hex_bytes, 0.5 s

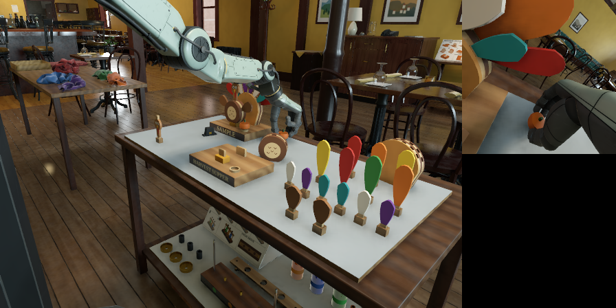R 203 372 1133, -1 100 0, 89 1 45, 34, tips 20 28 149, 30 81 150, 8 81 149, -13 49 75. Base. Camera 420, 0 38 93, 100 -1 0

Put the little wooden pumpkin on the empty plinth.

8027FD4B7800800800D5480D82A7F88047F27F98017F08018008147C3800800800
